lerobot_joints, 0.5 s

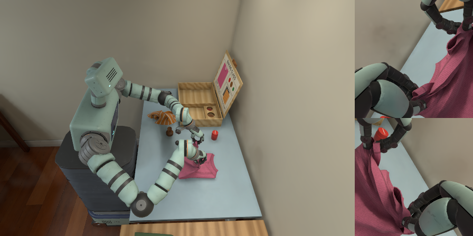R joints 61 55 -34 108 87 -97 62, 561 -180 143, -4 -2 -100, 93 36 -4, 1, tips 14 35 103, 17 48 105, 4 48 105. L joints 78 21 -47 91 74 -110 87, 563 -44 142, -3 1 -100, -95 30 3, 1, tips 14 -34 103, 17 -48 104, 4 -47 104. Torso joints 187. Base. Camera 421 -772 1042, 3 72 -70, 100 -2 2
{"right_j1.pos": 60.7, "right_j2.pos": 54.7, "right_j3.pos": -33.8, "right_j4.pos": 108.2, "right_j5.pos": 86.7, "right_j6.pos": -97.4, "right_j7.pos": 62.1, "right_grip.pos": 1, "right_thumb_x.pos": 14.2, "right_thumb_y.pos": 35.0, "right_thumb_z.pos": 102.9, "right_index_x.pos": 17.4, "right_index_y.pos": 48.2, "right_index_z.pos": 104.9, "right_middle_x.pos": 4.2, "right_middle_y.pos": 47.9, "right_middle_z.pos": 104.5, "left_j1.pos": 77.9, "left_j2.pos": 21.2, "left_j3.pos": -47.1, "left_j4.pos": 91.0, "left_j5.pos": 73.6, "left_j6.pos": -110.1, "left_j7.pos": 86.7, "left_grip.pos": 2, "left_thumb_x.pos": 14.0, "left_thumb_y.pos": -33.6, "left_thumb_z.pos": 103.3, "left_index_x.pos": 17.4, "left_index_y.pos": -48.4, "left_index_z.pos": 104.4, "left_middle_x.pos": 3.6, "left_middle_y.pos": -46.8, "left_middle_z.pos": 103.6, "t1.pos": 187.5, "forward.pos": 0.0, "left.pos": 0.0, "turn_left.pos": 0.0}

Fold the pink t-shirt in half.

{"right_j1.pos": 64.0, "right_j2.pos": 48.1, "right_j3.pos": -36.4, "right_j4.pos": 92.8, "right_j5.pos": 84.8, "right_j6.pos": -95.0, "right_j7.pos": 52.8, "right_grip.pos": 0, "right_thumb_x.pos": 14.1, "right_thumb_y.pos": 46.9, "right_thumb_z.pos": 97.8, "right_index_x.pos": 16.9, "right_index_y.pos": 38.1, "right_index_z.pos": 100.9, "right_middle_x.pos": 4.2, "right_middle_y.pos": 43.8, "right_middle_z.pos": 102.7, "left_j1.pos": 78.8, "left_j2.pos": 18.2, "left_j3.pos": -46.9, "left_j4.pos": 76.2, "left_j5.pos": 69.1, "left_j6.pos": -99.3, "left_j7.pos": 74.4, "left_grip.pos": 0, "left_thumb_x.pos": 13.9, "left_thumb_y.pos": -45.7, "left_thumb_z.pos": 98.2, "left_index_x.pos": 17.0, "left_index_y.pos": -39.6, "left_index_z.pos": 101.2, "left_middle_x.pos": 3.7, "left_middle_y.pos": -45.3, "left_middle_z.pos": 102.9, "t1.pos": 187.5, "forward.pos": 0.1, "left.pos": -0.1, "turn_left.pos": 0.0}
